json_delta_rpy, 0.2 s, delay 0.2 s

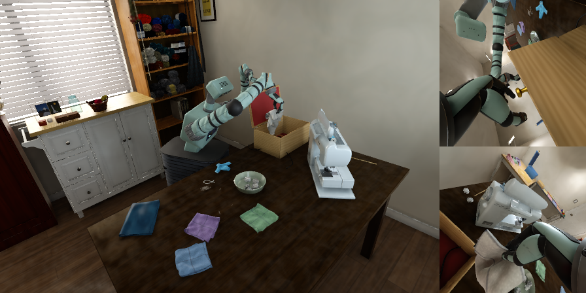R 593 12 322, -8 4 -100, 89 -44 -9, 0, tips 14 29 105, 18 41 105, 7 41 105. L 404 336 413, 93 -8 -37, 4 99 -11, 22, tips 13 -15 104, 13 -63 105, 5 -37 62. Base. Camera 852 -1369 845, -38 80 -47, 92 39 -8

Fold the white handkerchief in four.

{"right": {"position": {"x": 3.3, "y": -32.3, "z": -2.0}, "rotation": {"roll": -0.5, "pitch": -1.1, "yaw": 0.0}}, "left": {"position": {"x": -0.1, "y": 0.0, "z": 0.0}, "grip": 0.27}}
